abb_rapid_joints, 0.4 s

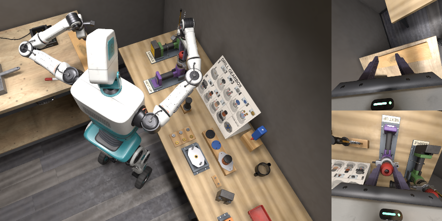R joints 100 14 -83 54 -87 104 -104, 583 -119 233, 0 1 -100, 58 82 0, 45. L joints 115 94 -87 129 -98 103 -15, 372 461 249, 36 25 -90, -63 -64 -43, 62. Torso joints 396. Base. Camera -346 -517 1506, 39 20 -90, 53 -85 4
T_ROB_R: MoveAbsJ [100.4,13.8,-82.6,53.6,-87.1,103.8,-104.0], vmax, fine, tool0;
T_ROB_R: g_MoveTo 44.8;
T_ROB_L: MoveAbsJ [115.0,93.7,-87.1,128.5,-98.5,102.6,-15.2], vmax, fine, tool0;
T_ROB_L: g_MoveTo 62.3;
Set_torso [396.4];
Set_base [0.0,0.0,0.0];

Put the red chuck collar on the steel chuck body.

T_ROB_R: MoveAbsJ [99.5,14.4,-82.8,54.7,-87.4,102.9,-103.6], vmax, fine, tool0;
T_ROB_R: g_MoveTo 29.7;
